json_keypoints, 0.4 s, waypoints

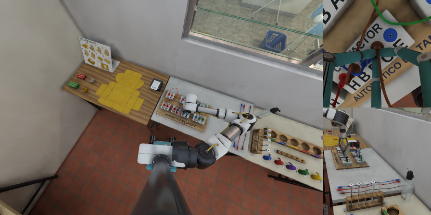R 419 -200 82, 1 0 -100, -100 5 -1, 3, tips 0 -8 199, 9 5 199, -5 0 199. Base. Camera 32 -2 1159, 36 3 -93, 8 -100 0
{"arm": {"points": [417.8, -199.8, 201.8, 429.8, -200.6, 81.9, 407.3, -199.3, 81.8], "thumb": [0.0, -8.4, 199.2], "index": [8.8, 4.7, 198.9], "middle": [-4.6, 0.3, 199.0]}, "base": [0.0, 0.0, 0.000]}

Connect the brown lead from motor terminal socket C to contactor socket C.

{"arm": {"points": [418.8, -202.1, 200.9, 432.4, -202.8, 80.8, 405.0, -201.2, 80.9], "thumb": [0.0, -11.5, 198.4], "index": [11.7, 6.6, 198.1], "middle": [-6.7, 3.3, 198.1]}, "base": [0.2, -0.2, 0.000]}
